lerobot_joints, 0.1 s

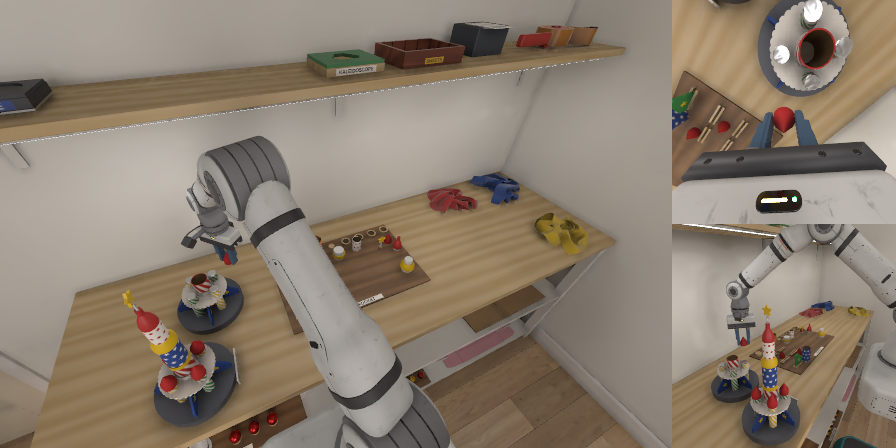R joints -16 45 85 0 51 -117, 654 170 947, 0 -1 -100, 73 69 -1, 30. Torso joints 547. Camera 0 115 1586, 68 -31 -66, -42 -91 0
{"j1.pos": -16.1, "j2.pos": 44.6, "j3.pos": 84.5, "j4.pos": -0.4, "j5.pos": 51.0, "j6.pos": -117.0, "grip.pos": 27, "t1.pos": 546.8}

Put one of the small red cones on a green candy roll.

{"j1.pos": -19.3, "j2.pos": 46.6, "j3.pos": 79.8, "j4.pos": 0.0, "j5.pos": 53.5, "j6.pos": -114.2, "grip.pos": 23, "t1.pos": 546.8}
